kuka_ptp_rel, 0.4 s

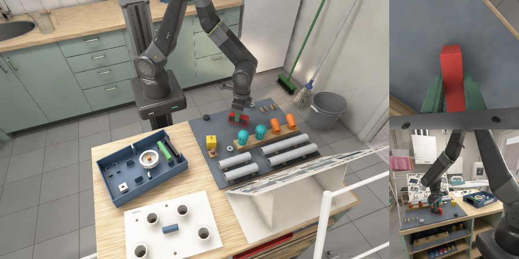R joints -46 40 92 0 48 -1, 438 292 47, 0 0 -100, -73 69 0, 23. Torso joints 467. Base. Camera 1084 -108 800, -64 19 -74, 33 94 -5

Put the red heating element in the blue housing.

PTP_REL {A1 0.38, A2 -2.36, A3 -0.56, A4 0.02, A5 2.96, A6 -0.15}
GRIP(9.9)
